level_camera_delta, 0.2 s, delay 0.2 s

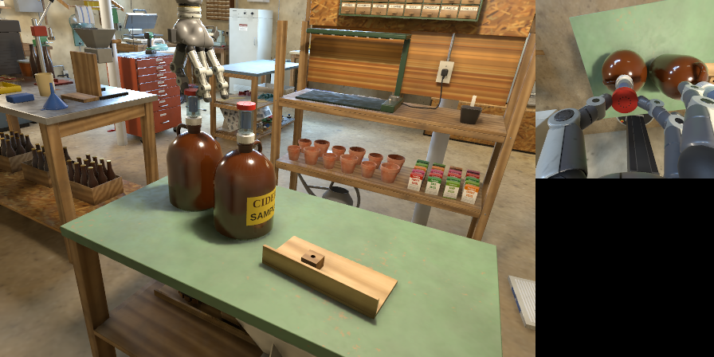R -200 191 1014, 0 100 0, 77 0 -64, 38, tips 0 -32 175, 30 96 176, 0 30 177, -30 96 176. Base. Camera 538, 2 41 91, 100 -4 0

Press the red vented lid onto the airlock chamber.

R500497500500500500487t500499500i500500500m500499500r500500500 B500500500
